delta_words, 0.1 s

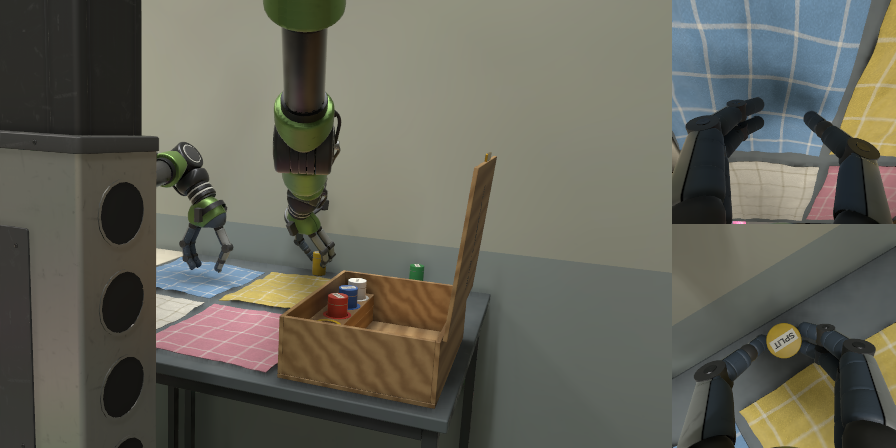R -26 356 1482, 36 86 36, 71 0 -70, 31, tips 0 -25 146, 12 24 146, -12 23 147. L -279 352 1355, 0 100 0, 93 0 -37, 44, tips 0 31 146, 12 -30 147, -12 -30 147. Base. Camera 1200, 1 18 98, 100 -5 0

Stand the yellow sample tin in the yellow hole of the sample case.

R right 0 tipaway 0 close 17t500504500i500495500m500496500 L right 0 open 1i500499500m500499500 B500500500
